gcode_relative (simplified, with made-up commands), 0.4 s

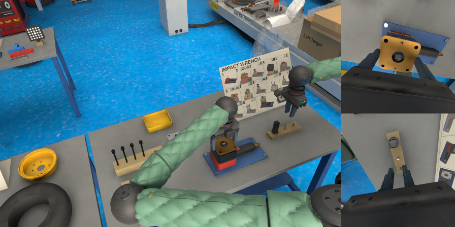R 564 -231 134, 0 0 -100, 98 -19 0, 24. L 599 135 127, 0 0 -100, -20 -98 0, 92. Camera 3 675 1035, 66 -33 -67, -52 -85 -9

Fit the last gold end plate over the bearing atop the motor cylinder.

T1 G91 G1 X0.0 Y0.3 Z0.1
T2 G91 G1 X0.0 Y0.0 Z-6.4 A0.0 B0.0 C0.0 S80.2
